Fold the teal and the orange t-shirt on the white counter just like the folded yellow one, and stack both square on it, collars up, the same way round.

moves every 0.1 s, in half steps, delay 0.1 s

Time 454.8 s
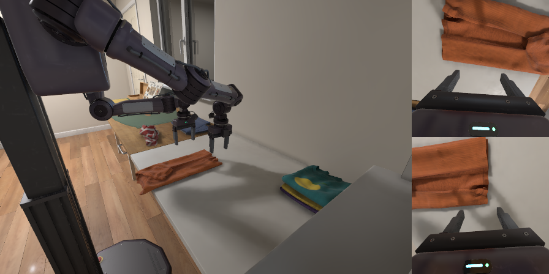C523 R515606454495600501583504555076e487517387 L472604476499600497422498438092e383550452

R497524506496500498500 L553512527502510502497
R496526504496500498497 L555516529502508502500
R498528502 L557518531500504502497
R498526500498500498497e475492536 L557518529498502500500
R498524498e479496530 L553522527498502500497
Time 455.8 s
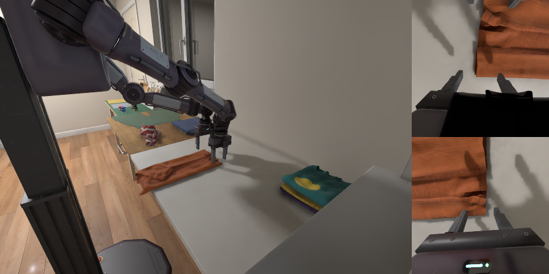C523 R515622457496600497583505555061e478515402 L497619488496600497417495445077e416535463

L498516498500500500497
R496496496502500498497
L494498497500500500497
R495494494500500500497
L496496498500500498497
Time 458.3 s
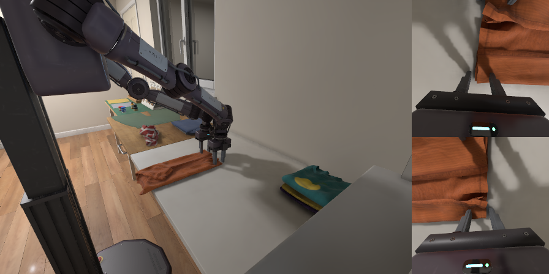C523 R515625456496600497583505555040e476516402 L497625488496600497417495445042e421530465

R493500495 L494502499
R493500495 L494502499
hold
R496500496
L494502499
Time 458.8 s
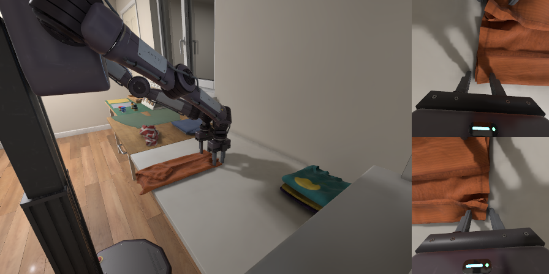C523 R515626456496600497583505555040e476517402 L497626488496600497417495445042e422528466

R495500494
hold
R495500494500500500500
hold
L494502499502500500500
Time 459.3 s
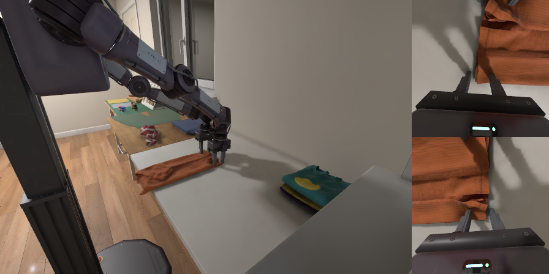C523 R515626456496600497583505555040e476517402 L497626488496600497417495445042e423528466

hold
hold
hold
R495500494500500500497 L494502499500500500497
L492502497
R493500495
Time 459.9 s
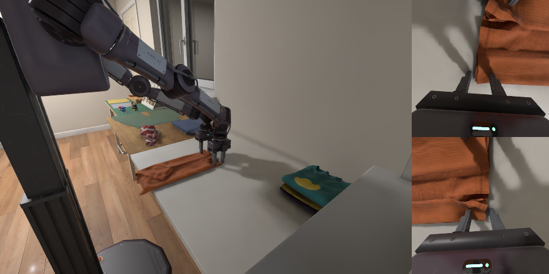C523 R515626456496600497583505555040e476517402 L497626488495600497417494445042e424527466

R493500493500500498497 L492502497502500498497
R493500493 L490502497
R493500493500500500497 L490502497500500500497
hold
R493502493500500500497 L492504497500500500497
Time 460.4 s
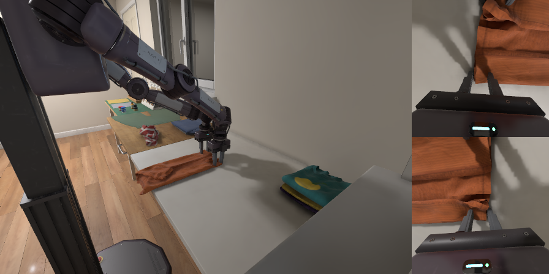C523 R514626456496600497583505555031e476517402 L496626488496600497417495445033e421530465

L490504495
R493502493500500498497 L490504495500500500497
R491502493
R493502493500500500497 L492506497500500500497
R493502491 L490504497
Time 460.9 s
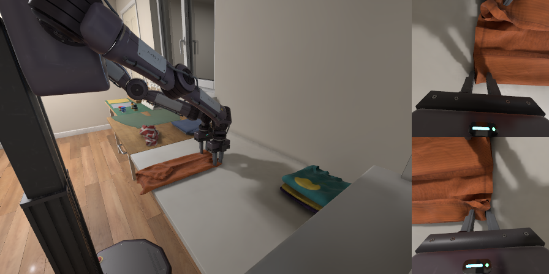C523 R513626456496600497583505555025e476517402 L496626487496600497417495445027e420531465

R493502491500500498497 L490504497500500500497
hold
R493504493500500500497 L490506497502500500497
R491502491 L490506495
R493502491500500500497 L490506495500500500497
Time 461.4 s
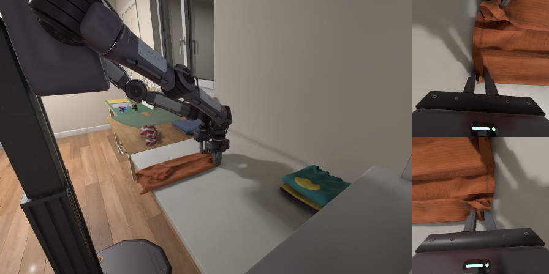C523 R513626455496600497583505555017e476517402 L495626487496600497417495445019e419532464

R493502493
R493502493500502498497 L490506497500500500497
L490506495
R493502491500500500497 L490508495500500500497
hold
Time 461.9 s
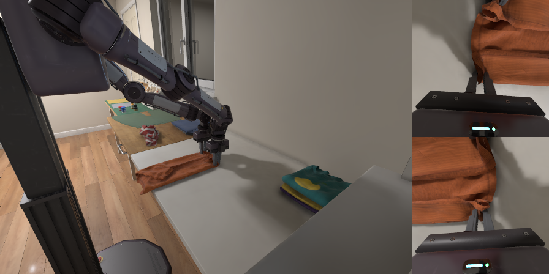C523 R512626455496600497583505555011e476518401 L495626486496600498417496445014e417534463

R493502493500500500497 L490506495500500502497
R493502491
R493502491 L490506497
R491502491 L490506495
hold
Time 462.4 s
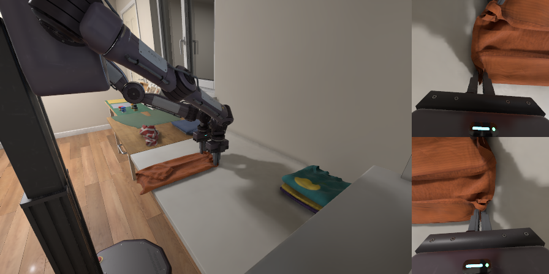C523 R512626454496600497583505555004e476519400 L494626486496600498417495445010e416535463

R493502491500500500508
hold
R495502492
hold
hold
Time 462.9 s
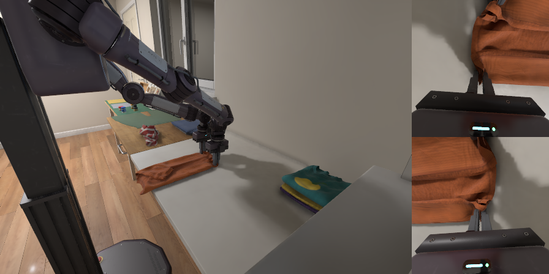C523 R511626454495600498583505555004e477519399 L494626486496600498417495445010e416535463

hold
R493482491500500496506 L485488493500500498497
R485464485501500494500 L479470490502500496500
R474456480503500494500 L477458486503500494500
R474456478503500494500 L476456484505500493500
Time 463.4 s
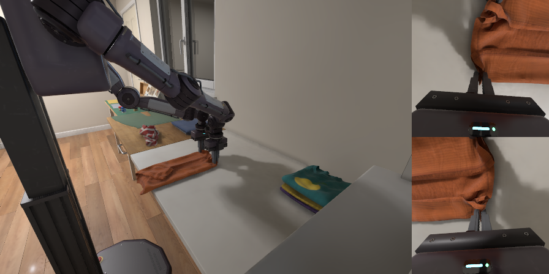C523 R510622453499600498583502555004e480523391 L492622485498600498417497445008e410539461

R474456482505500493500 L474458482505500493497
R475458486505500491500 L475460486505500491500
R475460486505500491500 L475460486505500491500
R474458484505500491500 L473460484505500491500
R474458482507500491500 L472460482507500491500
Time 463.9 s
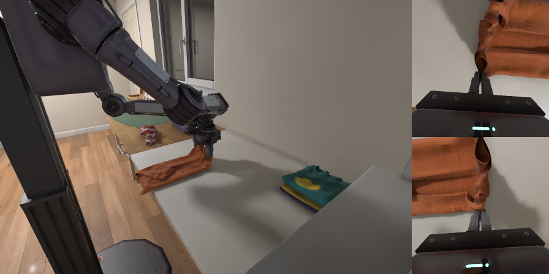C523 R503610448507600503583493555004e483529374 L485610481506600503417507445005e395547457

R472460480507500489500 L470460481507500491506
R470460481507498489500 L468460479507500489500
R470460481507498489500 L468462479507500489500
R468462481507500489500e505500469 L468464481507500489500
R468464481507500489500e514490473 L466464479507500487500
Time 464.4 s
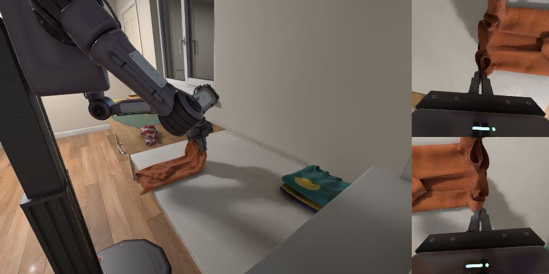C523 R495599443516598511581480555004e482532362 L477599475516598510418519446005e380551457

R466468479507500487500e518486472 L466466477509500487500
R466468477507500487500e518484474 L466468477509500487500
R466470477509500487500e518482476 L464472477509500487500
R464474477509500487500e518482480 L464476477509500487500
R462478475509500487500e515484483 L464478475509500487500
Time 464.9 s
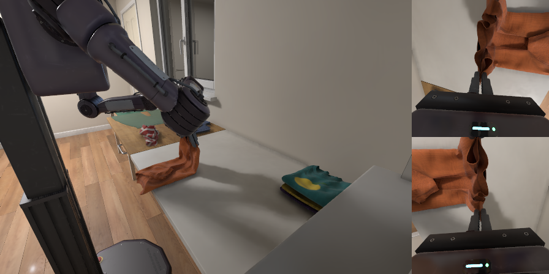C523 R486590437528594518578467553004e486529354 L468591469528594518421533448005e364550464

R464482477509500487500e505494484 L464480475509500487500
R464486475509500487500e494504482 L464484475509500487500
R464490475509500487500e488508481 L463490473509500487500
R466494477507500487500e488514475 L463494473507500487500
R466498477507500487500e488508473 L465498473507500487500
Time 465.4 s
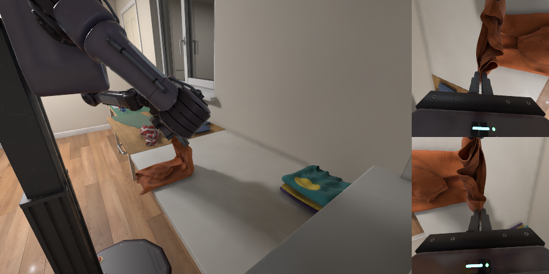C523 R477587431539588526573453549004e487528349 L458587463539588526427547451005e356541486

R468500479507500489500e507490483 L469502473507502489500
R474502482507500489500e524474500 L472504476505502491500
R476504484507500491500e529470511 L472506476505500493500
R474506482507500491500e528472520 L472508476505500491500e603432547
R474508480505500491500e524476526 L472510476505500491500e611430532
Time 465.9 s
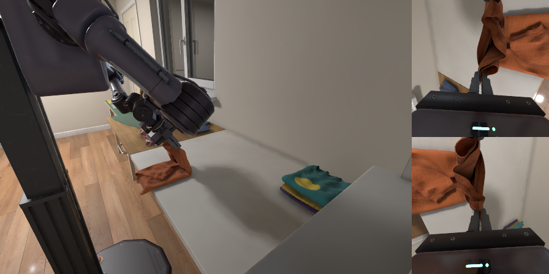C523 R469587426548582531568443546004e489525346 L450588457548582531432557454005e374523509

R472510480505500491500e517480533 L468512477507500493500e615440508
R470514479505500491500e511490535 L464518477508500495500
R468518477505500493500e505498534 L462522475506500495500
R466522477 L460524475
R468526477 L464526477e534504479
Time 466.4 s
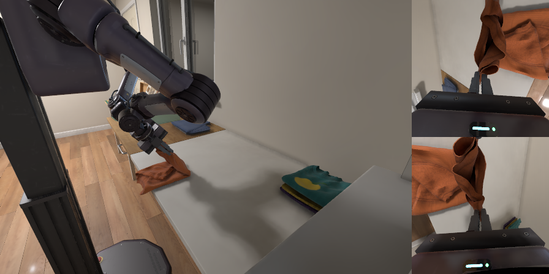C523 R461592421554577535564436543004e492521354 L442592452553577535436564457005e406507509

R468528479 L466528477e515512485
R468530481 L466528479e507514487
R470530481 L466530479e503518488
R472532480 L470532479500500500500e501524486
R472532480 L472532480e501526484
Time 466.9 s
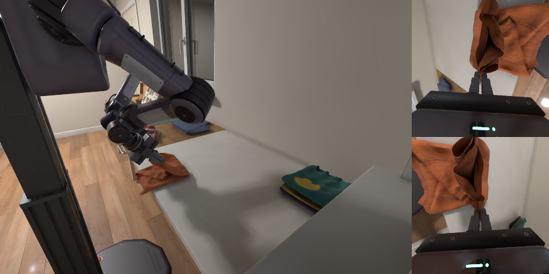C523 R453600415554577535564436543004e490524361 L433600446553577535436564457005e413510502

R474532482 L472532482e498526482
R476532482 L474532482e498526480
R476532484 L476534484e498526480
R477534486 L476534484e498526480
R479534486 L479532486e498526480
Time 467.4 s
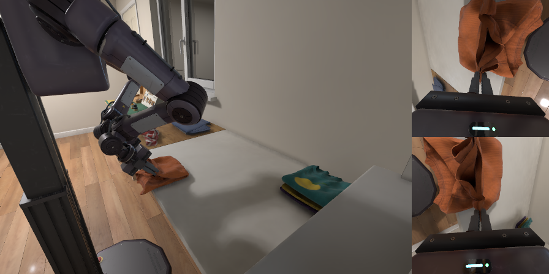C523 R446609411554577535564436543004e486527369 L426610442553577535436564457005e413517496

R483534487 L481534486e498524478
R485532489 L483534489e496522478
R491520493 L489520493
R496506496
hold
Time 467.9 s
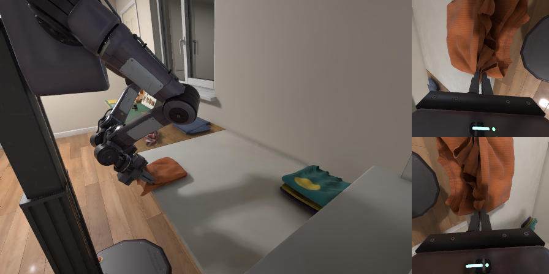C523 R443617408554577535564436543004e482529376 L422617439553577535436564457005e413523490

hold
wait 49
R496500498 L498500498
R494500497 L496500496
R491500495 L496498496502502500500
R491500495502498498500 L496498496
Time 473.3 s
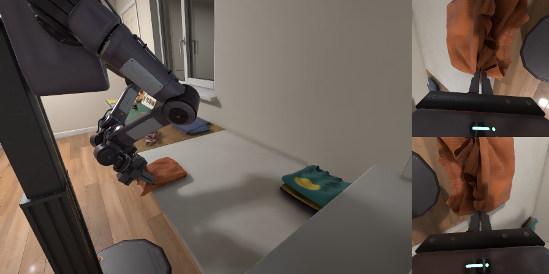C523 R443617408554577535564436543004e482530376 L422617439553577535436564457005e413523490

hold
R498500498500500500500
hold
hold
hold
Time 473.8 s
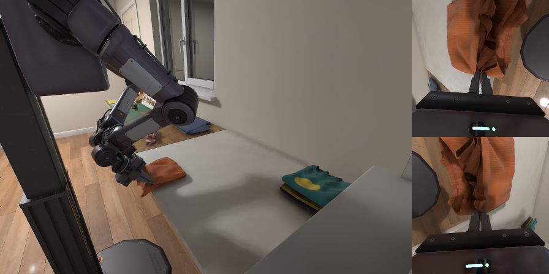C523 R442617408554576536563436543004e481530376 L422617439553577535436564458005e413524490

R498500498500500500520 L498500498500500498519
hold
L498498498500500500500
hold
R498498500
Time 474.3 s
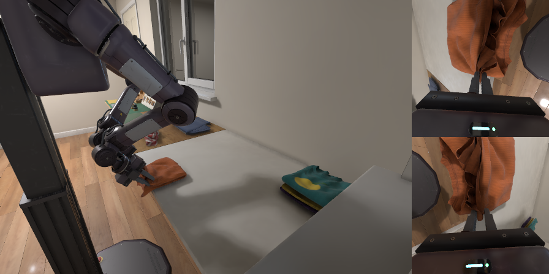C523 R442617407554577535563436543023e481530376 L422617439554577535436564458010e413524490

hold
hold
hold
hold
L500500500
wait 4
B495500500
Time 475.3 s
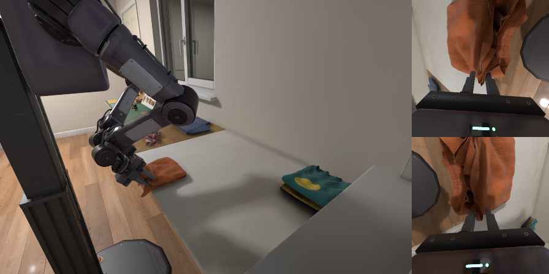C523 R442617408554577535563436543024e481530376 L422617439554577535436564458024e413524490

B482500500
B466500500
B457500500
B458499500
B468499500
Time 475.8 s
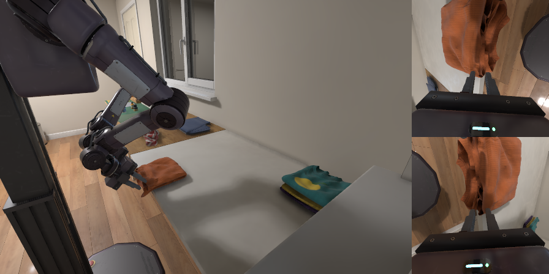C523 R432617401554577535564436543024e470531368 L412617432554577535436564458024e403524482

B484500500
hold
hold
hold
L493498495
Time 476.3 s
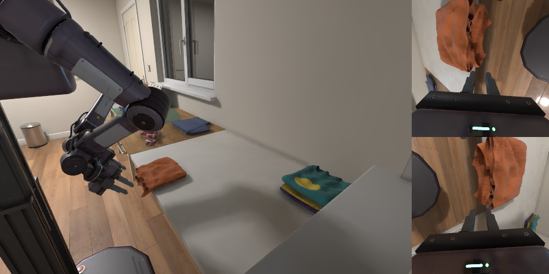C523 R425617396554577535563436543024e464530364 L405617428554577535436564458024e396523478

hold
hold
hold
hold
hold
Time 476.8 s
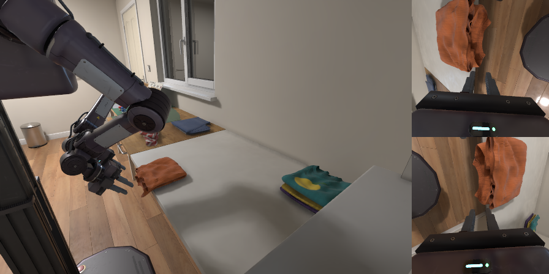C523 R424617395554576536563435543024e463530364 L404617427554576535436564458024e396524478

hold
B499500499
B492503494
B480509483
L494498497 B466516471
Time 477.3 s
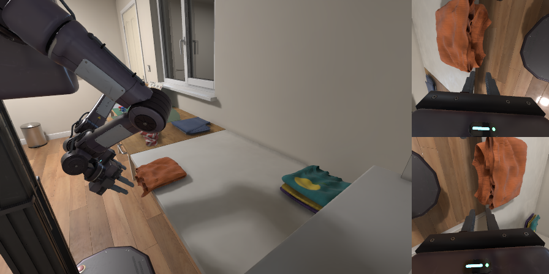C523 R424617395554577535564436542024e462530363 L404617427554577535436564458024e395524477

B456520463
B450523459
B449524458
B453522461
B463517468
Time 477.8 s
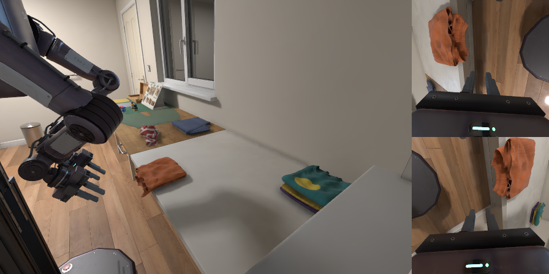C523 R398617384558576528569435533024e433531347 L382617418558576527431565468024e382524470

B475511478
B489505490
hold
hold
hold
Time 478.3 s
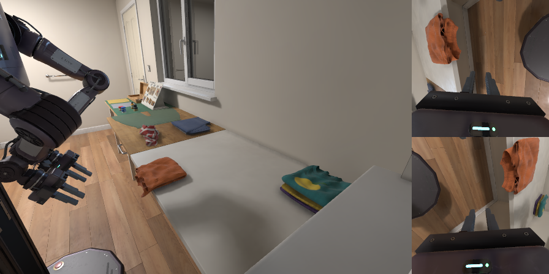C523 R385617381560576523571435528024e417530341 L372617416560576523429565473024e376524467

hold
hold
hold
hold
hold
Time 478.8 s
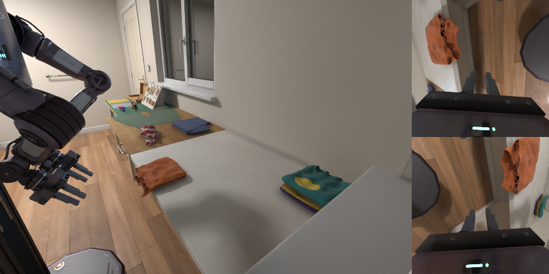C523 R386617381560576523571436528024e418530341 L373617415560576523429564472024e376524467

hold
R517492509498496502500 L511492507496498502500
R532484517498494502500 L522484516492496503500
R538482523498494502500 L528482522490496503500
R538482523496494502500 L528482520490496503500
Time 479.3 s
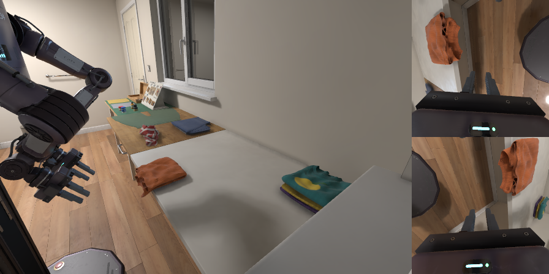C523 R390615383559577524571437531024e421527343 L376615417559578522428563470024e377521470

R540482521496492502500 L526482520490496503500
R540482521498492502500 L526482520490498505500
R538482521498494504500 L526482520490498505500
R538482521498494504500 L528484520492496503500
R538482521496492502500e522432542 L528484518492496503500
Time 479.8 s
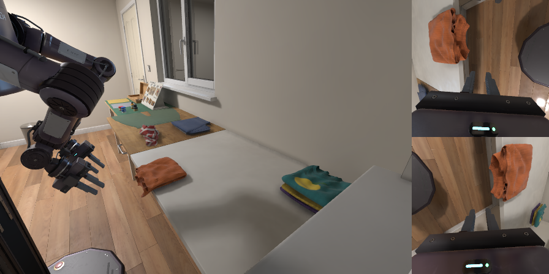C523 R401611389555580526571440537024e429513349 L384611423555582516427556462024e378510479

R538482521496492502500e516432541 L526482518490496503500
R538482521498494502500 L526480520490496503500
R538482521498494502500e515436515 L528482520490496505500e485464533
R538480521498494504500e516442499 L528482518490496505500e483466532
R536482517496494504500e517452488 L526484518492496503500e481472530
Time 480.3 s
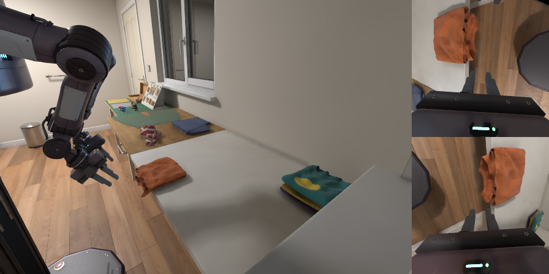C523 R412606395551582528569442543024e434496357 L392606428551585511427550454024e375500488

R521488510498494502500e509472489 L515490509e486484519
Re504490496 L504496502498500500500e492494505
Le500498500
R498500498
hold
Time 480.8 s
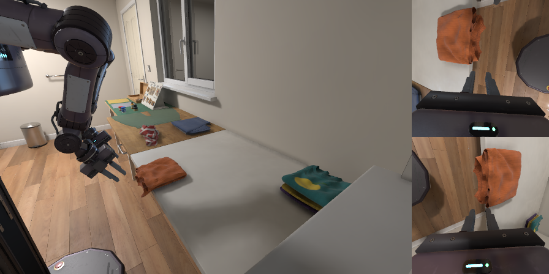C523 R417604397548583528569444546024e436490355 L396604431550586508427547451024e373496492

hold
Le471516517
Le444532529
Le436536530
Le440534523
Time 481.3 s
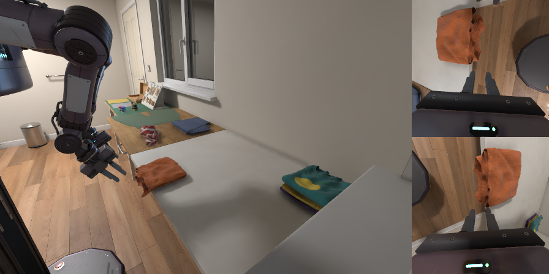C523 R418604397548583528569444546024e436490355 L396604431550586508426547451024e367499495

L498498498e439532519
Le441532513
Le441534509
Le440534505
Le442532501
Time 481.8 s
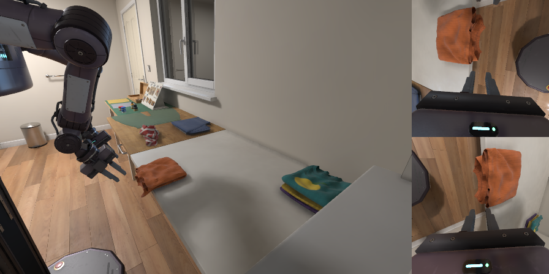C523 R417604397548583528569444546024e436490355 L395604431550586508426547451024e351509500

Le444532497
Le443532495
Le445530491
Le447530487
Le446530485
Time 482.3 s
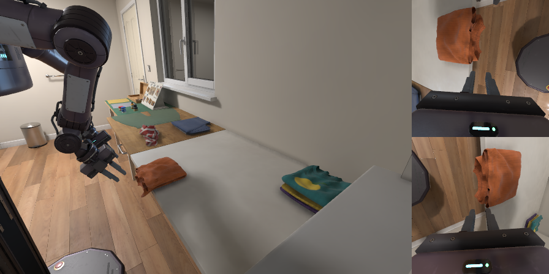C523 R417604397548583528569444546024e436490355 L395604431550586508426547451024e335517500

Le448528481
Le450528478
Le450528474
Le449528470
Le449526468
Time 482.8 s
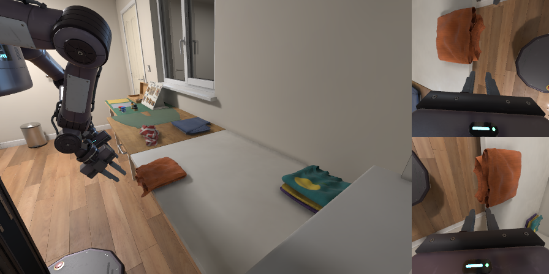C523 R417604397548583528569444546024e436490355 L395604431550586508426547451024e320525495

Le451526464
Le450526458
Le450524454
Le462518461
hold
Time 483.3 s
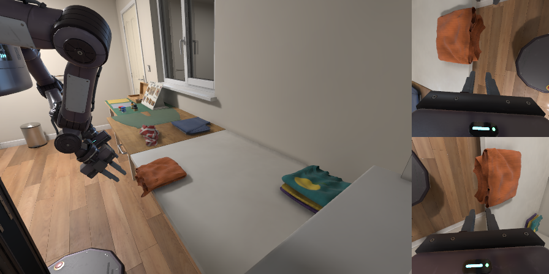C523 R417604397548583528569444546024e436490355 L395604431550586508426547451024e306532485

hold
hold
hold
hold
Re507516467
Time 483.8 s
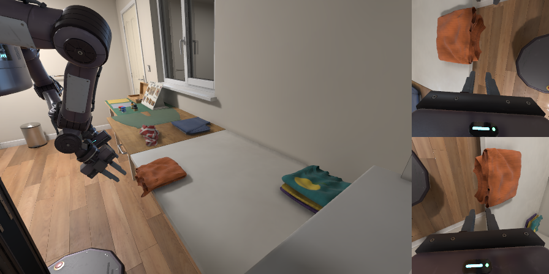C523 R418604397548583528569444546024e436490355 L395604431550586508427547451024e304533482

Re512536427
Re508542413
Re499542418
Re493542420
Re488538429
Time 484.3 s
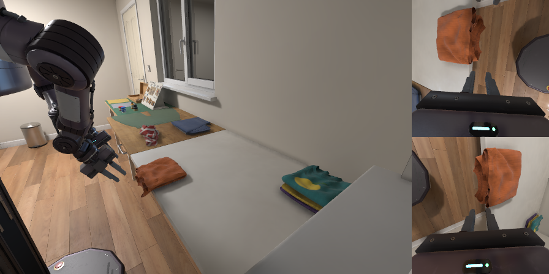C523 R417604397548583528569444546024e437499338 L395604431550586508427547451024e304533483

Re484534435
Re479534442
Re477534446
Re473534448
Re472532454
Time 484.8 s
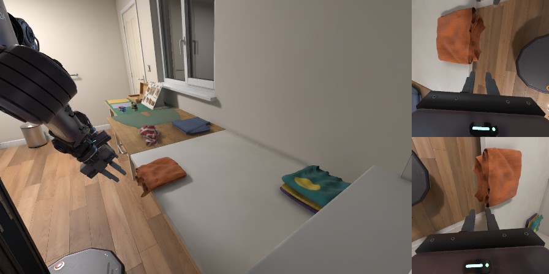C523 R417604397548583528569444546024e432509320 L395604431550586508427547451024e304533483

Re470530460
Re467534463
Re463534465
Re461534467
Re459534472
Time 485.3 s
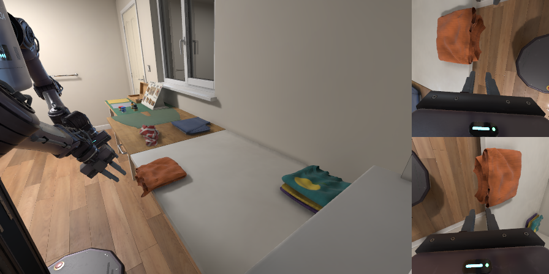C523 R417604397548583528569444546024e423519308 L395604431550586508427547451024e304533483

Re455536474
Re450536476
Re446536479
Re444536483
Re447534487
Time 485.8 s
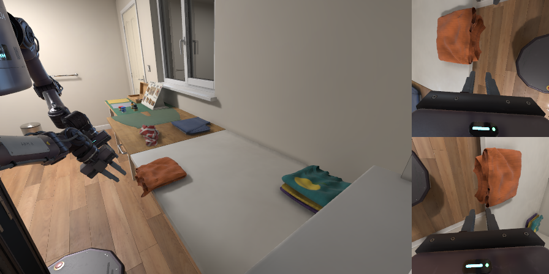C523 R418604397548583528569444546024e410528300 L395604431550586508427547451024e304532482

hold
R498500498500502500500
hold
hold
hold
